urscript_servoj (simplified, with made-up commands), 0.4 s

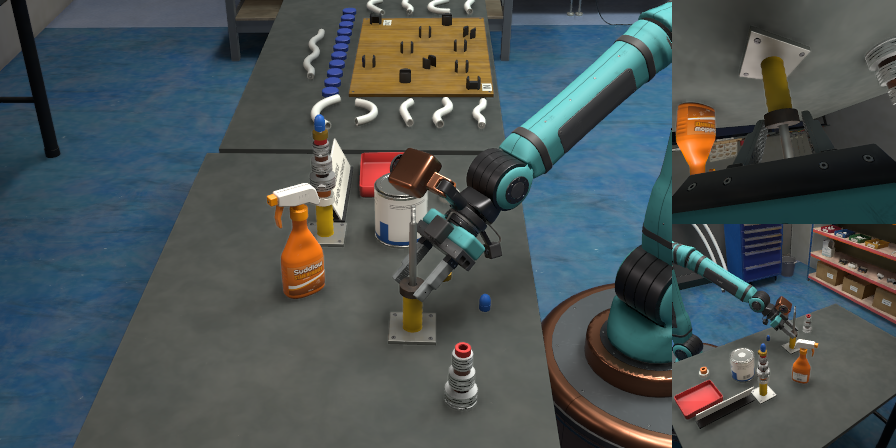R joints -22 -10 125 0 12 0, 648 242 96, 73 30 -61, -38 92 0, 49. Camera 939 1421 967, -12 -84 -53, -98 17 -4
servoj([-0.3916, -0.1725, 2.1884, -0.0040, 0.2152, 0.0025])
rq_move(142)

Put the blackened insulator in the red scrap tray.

servoj([-0.3914, -0.1745, 2.1879, -0.0020, 0.2199, -0.0001])
rq_move(181)
